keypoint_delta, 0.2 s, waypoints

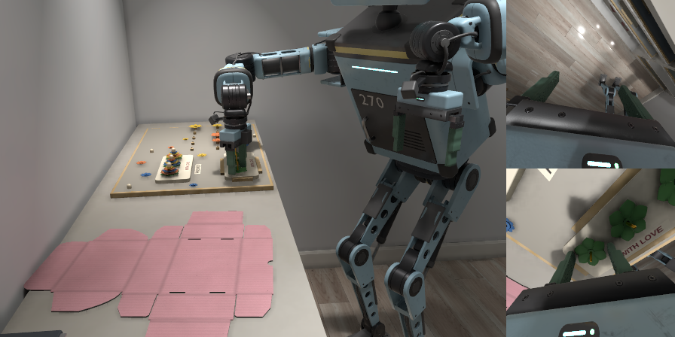R -57 449 1299, 1 100 0, 43 -1 90, 59. L 324 277 866, 0 100 0, -55 0 83, 110. Base. Camera 491, -1 33 94, 100 2 0

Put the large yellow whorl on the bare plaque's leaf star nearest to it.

R500481502499499499499501499 B500500500
